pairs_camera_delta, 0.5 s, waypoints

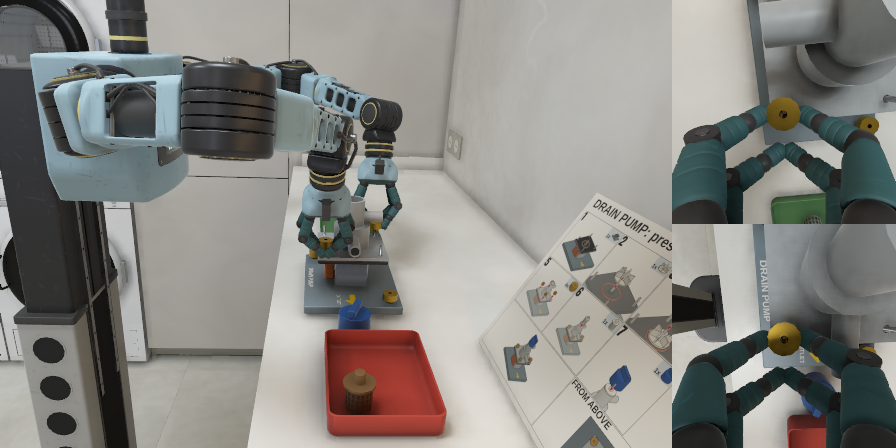R -19 42 916, -4 83 56, 100 3 2, 19, tips 18 -17 130, 19 18 131, -19 5 126, -19 -5 126. L 82 -4 1058, -5 100 8, -100 -6 5, 20, tips 19 17 131, 19 -19 131, -19 -5 126, -19 6 127. Base. Camera 463, 4 -94 -34

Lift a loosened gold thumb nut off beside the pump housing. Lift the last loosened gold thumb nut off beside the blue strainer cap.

R: position x=-15 y=-9 z=-29 rotation rx=-0.6 ry=+22.1 rz=+7.9 grip=-16 thumb thumb_x=+0 thumb_y=+20 thumb_z=-9 index index_x=+0 index_y=-33 index_z=-19 middle middle_x=+0 middle_y=-17 middle_z=-10 ring ring_x=+0 ring_y=+17 ring_z=-11 | L: position x=+17 y=-29 z=+16 rotation rx=-0.7 ry=+21.8 rz=+7.5 grip=-15 thumb thumb_x=+0 thumb_y=-17 thumb_z=-6 index index_x=+0 index_y=+25 index_z=-11 middle middle_x=+0 middle_y=+10 middle_z=-5 ring ring_x=+0 ring_y=-11 ring_z=-6 | base forward=+0 left=+0 turn_left=+0.0
